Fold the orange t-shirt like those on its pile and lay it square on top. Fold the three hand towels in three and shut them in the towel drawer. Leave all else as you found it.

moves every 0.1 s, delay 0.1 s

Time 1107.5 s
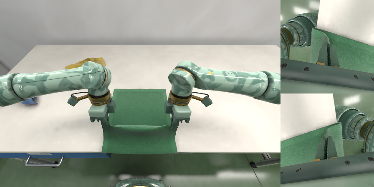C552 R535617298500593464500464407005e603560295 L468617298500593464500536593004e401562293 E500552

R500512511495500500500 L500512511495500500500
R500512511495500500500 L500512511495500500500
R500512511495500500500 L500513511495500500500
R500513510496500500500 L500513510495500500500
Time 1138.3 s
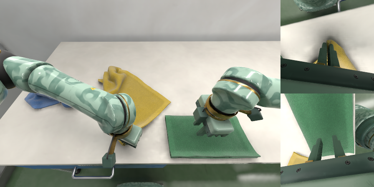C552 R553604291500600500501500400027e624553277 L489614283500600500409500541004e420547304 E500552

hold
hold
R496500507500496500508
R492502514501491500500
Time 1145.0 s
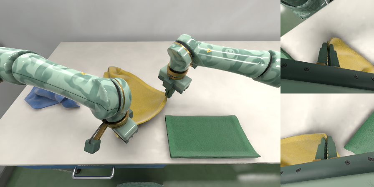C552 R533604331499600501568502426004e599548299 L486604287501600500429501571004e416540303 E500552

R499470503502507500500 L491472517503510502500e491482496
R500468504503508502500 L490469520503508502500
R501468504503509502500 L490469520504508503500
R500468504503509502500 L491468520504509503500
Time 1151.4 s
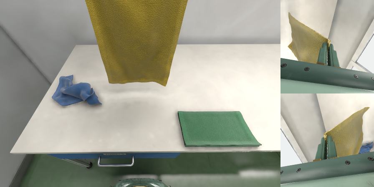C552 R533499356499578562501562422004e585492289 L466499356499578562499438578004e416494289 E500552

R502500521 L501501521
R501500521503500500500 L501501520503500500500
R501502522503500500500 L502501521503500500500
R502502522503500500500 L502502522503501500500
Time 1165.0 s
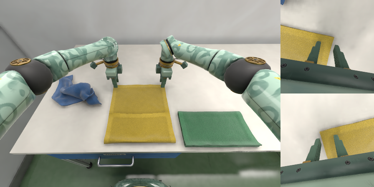C552 R534626365500600495501495400034e570556307 L467627364500600495499505600034e431556306 E500552

R501511502 L499511500
R501511501 L499511500
R501510501 L499510500
R500506501 L500507499
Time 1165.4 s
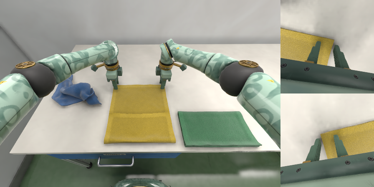C552 R534631366500600495501495400034e567558307 L466631364500600495499505600034e433559305 E500552

hold
hold
R500501500 L500501500
hold
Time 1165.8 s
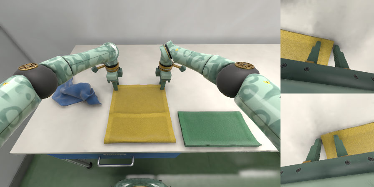C552 R534632366500600495501495400034e566559307 L466632364500600495499505600034e433559305 E500552

hold
R500501500500500500497 L500501500500500500497
R500501500500500500508 L500501500500500500496
R500501500500500500508 L500501499500500500497
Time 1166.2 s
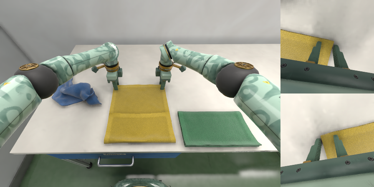C552 R534632366500600495501495400032e566559307 L466632364500600494500506600030e433559306 E500552

R500501500500500500508
L500501500501500500497
R500501500501500500497
L499501500500500500497
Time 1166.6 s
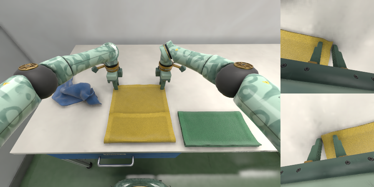C552 R534631366500600495501495400027e566559307 L466632364500600495500505600026e433559306 E500552

R501501500500500500497
L500501500500500500497
R500501500500500500497
L500501500500500500497
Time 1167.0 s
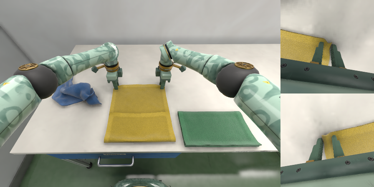C552 R534631366500600495501495400021e566559307 L466632364500600494500506600020e433559306 E500552

R500501500500500500497
L500501500500500500497
R500501501501500500497
L500501500501500500497
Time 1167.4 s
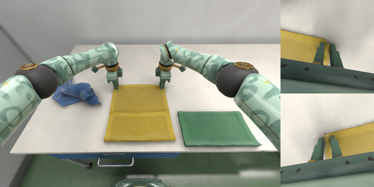C552 R534631366500600495501495400016e566559307 L466632364500600494500506600015e433559306 E500552

R501501500500500500497
L499501500500500500497
R501502500500500500497
L500501500500499500497
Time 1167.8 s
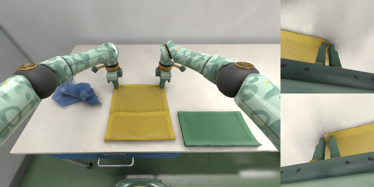C552 R534631366500600495501495400010e566559307 L466632364500600495500505600009e433559306 E500552

R501501500500500500497
hold
hold
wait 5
R501492497502500500500 L500492498502500500500
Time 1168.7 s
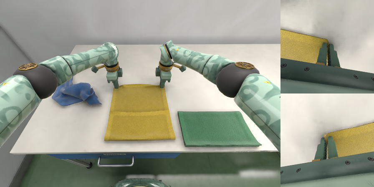C552 R534631366500600495501495400006e567559307 L466632364500600495499505600005e433559306 E500552

R501483493503500500500 L500482495503500500500
R501477490504500500500 L500476492504500501500
R500476488504501500500 L500476490504501501500
R501477487503500500500 L500478489503500500500
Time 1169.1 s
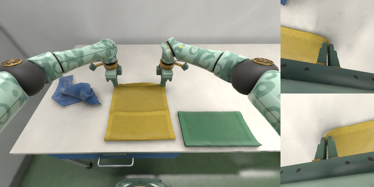C552 R534623362500600500501500400006e578554306 L466624361499600500499500600005e424555305 E500552

R501479486502500500500 L500479487502500499500e480484497
R500480484502500500500 L500480484503500500500
R500480484503500500500 L500479484503500500500
R500481484503500500500 L500480484503500500500
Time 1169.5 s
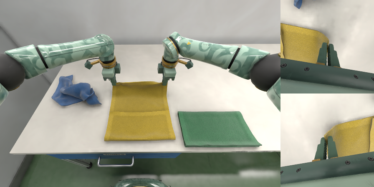C552 R534615356500600505501505400006e586550305 L467615356500600505499495600005e415548303 E500552

R501481484503500500500 L499481484502500500500
R501483482502500500500 L499483482502500500500
R500485480502500500500 L500486480503500500500
R500487478503500500500 L500487479503500500500
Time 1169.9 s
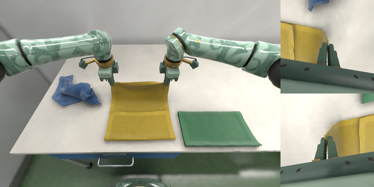C552 R534607349500600509501509400006e593546303 L467608348500600509499491600005e409544301 E500552

R501488478503500500500 L500487478502500500500
R501488478502500500500 L500487478503500500500
R500488479502500500500 L499488479503500500500
R500492486 L499492487
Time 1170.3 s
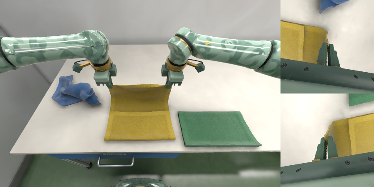C552 R534602340500599514501514401006e599544300 L467603339500599514499486599005e403540298 E500552

L500498495
R500500500500500500500
L500500500
hold
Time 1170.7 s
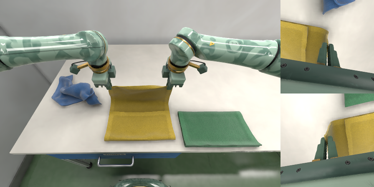C552 R534602339500599514501514401006e600543300 L467603338500599514499486599005e403539298 E500552

hold
hold
B498500500
B489500500
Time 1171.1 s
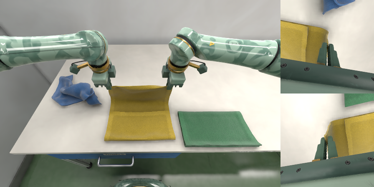C552 R534602338500599514501514401006e600543300 L467602338500599514499486599005e403539297 E500552

B474500500
B463500500
B461500500
B470500499
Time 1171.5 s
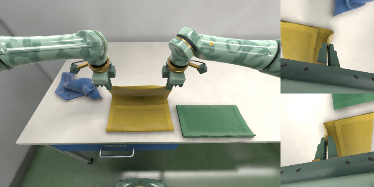C552 R534601339500599514501514401006e600543301 L467602338500599514499486599005e403539299 E500552

B485500499
hold
hold
hold
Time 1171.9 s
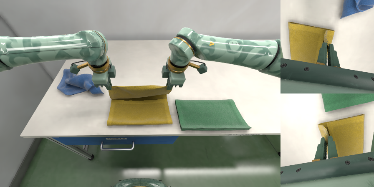C552 R534602338500599514501514401006e600543299 L467603338500599514499486599005e403539297 E500552

hold
R500503494502500500500 L500503494502500500500
R501508490503500500500 L501508490503500500500
R501509486504500500500 L501509487504500500500
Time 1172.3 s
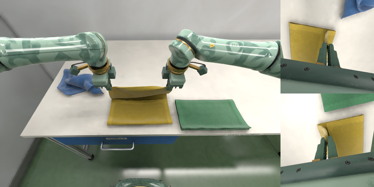C552 R534603336500599516501516401006e601544299 L467604336500599516499484599005e402540297 E500552

R501508486504500500500 L501509486504500500500
R501509487504500500500 L501509486504500500500
R501509487504500500500 L501509487504500500500
R501510486503500500500 L500510487504500500500
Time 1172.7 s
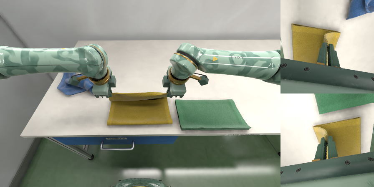C552 R535607331500597522501522403006e604547297 L467608330500598522499478598005e400542296 E500552

R501511486503500500500 L500511486503500500500
R500513486503500500500 L500512486503500500500
R500513486503500500500 L500513486503500500500
R500512486503500500500 L500513486503500500500
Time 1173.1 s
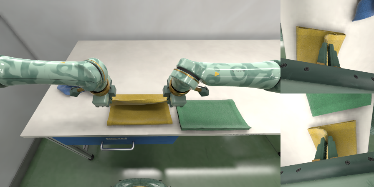C552 R535613325499596527501527404006e605551296 L467613325500596527499473596005e398546295 E500552

R500512485503500500500 L500512486503500500500
R500512486503500500500 L500511487503500500500
R501512487502500500500 L500511488503500500500
R501511488502500500500 L500512488502500500500
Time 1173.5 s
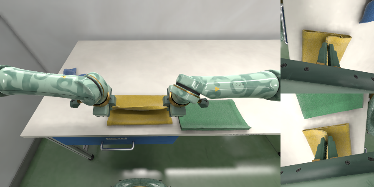C552 R535618320499595531501531405006e606554295 L467619319500595531499469595005e398550294 E500552

R500511488502500500500 L500512488502500500500
R500514487502500499500 L500514487503500500500
R500516488502500500500e498505500 L500515487
R500510492502500500500 L500510492
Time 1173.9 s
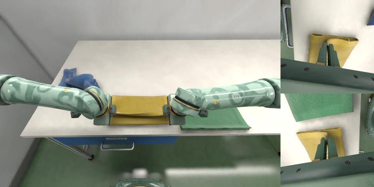C552 R535624315500594534501534406006e606557294 L467625314500594534499466594005e398554293 E500552

hold
R500500499
hold
hold
R500500498499500500500 L499500499
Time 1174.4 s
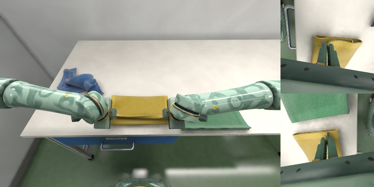C552 R535625314500594535501535406006e606557294 L467626313500594534500466594005e398555293 E500552

R500500497498500500500 L498500497499500500500
R500500496498500500500 L498500496498500500500
R500500496498500500500 L498500496498500500500
hold
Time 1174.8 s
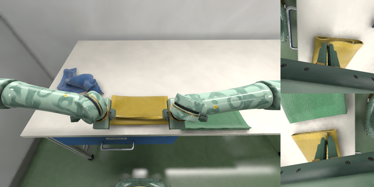C552 R535625313500595532501532405006e606558294 L467626312500595532499468595005e397555292 E500552

hold
hold
R500499500500500500520 L500500499500500500521
hold
hold
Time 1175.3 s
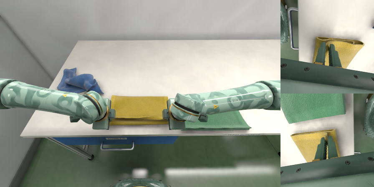C552 R535625313500595531501531405025e606558294 L467626312500595531499469595026e397555292 E500552

L500499500
hold
hold
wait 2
R500500491495500500500 L500500492495500500500
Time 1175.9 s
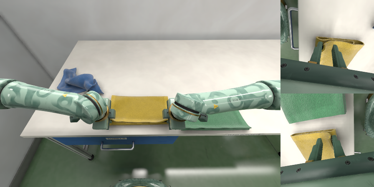C552 R535625313500595531501531405026e606557294 L467626312500595531499469595026e397555292 E500552

R500501483491500500500 L500501484491500500500
R500501480489500500500 L500501480489500500500
R501500480489500500500 L500500480489500500500
R500498483491500500500 L500498483490500500500
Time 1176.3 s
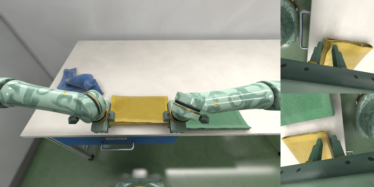C552 R535625305500598517501517402026e606558294 L467626305500598517499483598026e397554292 E500552

R500497486492500500500 L500497485491500500500
R500496487491500500500 L500496486492500500500
R501494488492500500500 L499495488492500500500
R507488493495500500500 L493489494
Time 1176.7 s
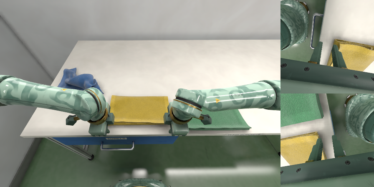C552 R535624300500600505501505400026e607558293 L467625299500600505499495600026e396552293 E500552

R513482500 L487482501498500501500
R516479504499500500500 L484478503
R516479505e514481493 L483478504499500500500
R516478505499500499500 L483479505499500500500
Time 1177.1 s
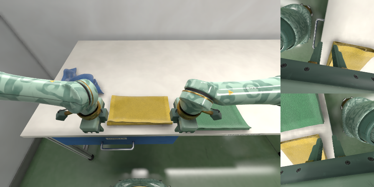C552 R541616301499600503501503400026e613552290 L460616300500600503499497600026e390546289 E500552

R516478505 L483479504
R516478505499500500500 L484478504499500501500
R517478504499500500500 L484478504
R516479504 L484479505499500500500
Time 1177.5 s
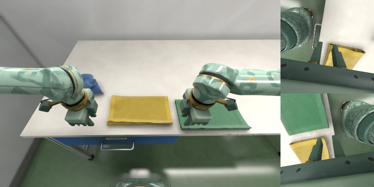C552 R548606303500600502501502400026e618545286 L454607302500600502499498600026e384540283 E500552

R516479505499500500500 L483479505499500500500
R516479504 L483479504
R516480504499500500500 L485480504499500501500
R510487502 L491488502
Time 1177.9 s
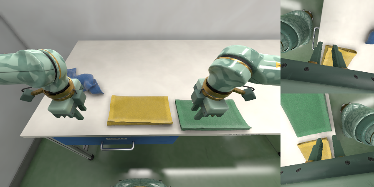C552 R555597305499600501501501400026e624540281 L447598304500600501499499600026e380535277 E500552

L496495501
hold
hold
hold
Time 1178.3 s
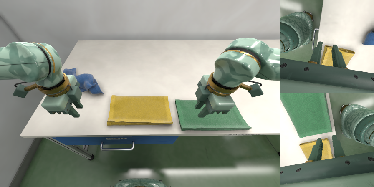C552 R556596305500600500501500400026e624539280 L446597304500600500499500600026e379534276 E500552

B501506500
B503515500
B504526500
B506537500
